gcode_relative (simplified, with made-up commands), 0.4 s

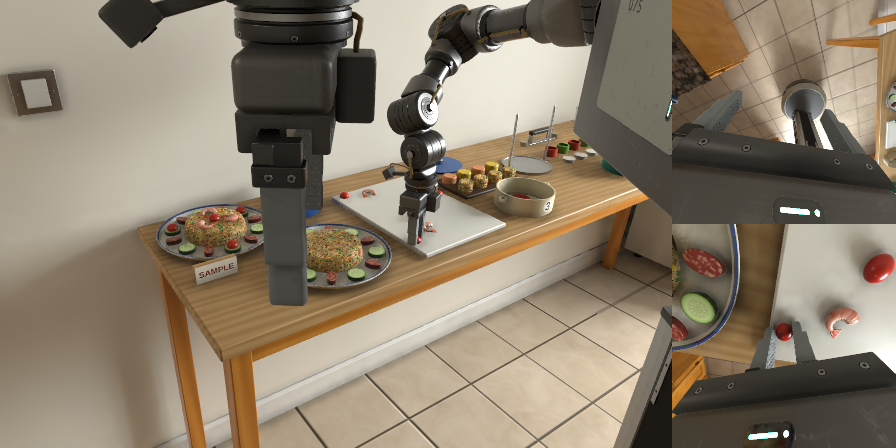R 344 -386 25, 0 0 -100, -46 -89 0, 24. L 514 369 441, 0 0 -100, 0 -100 0, 110. Camera 477 669 604, 4 -89 -46, -100 -5 1

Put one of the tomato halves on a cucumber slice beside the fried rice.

T1 G91 G1 X7.5 Y9.5 Z32.1 A0.0 B0.0 C0.0 S22.5
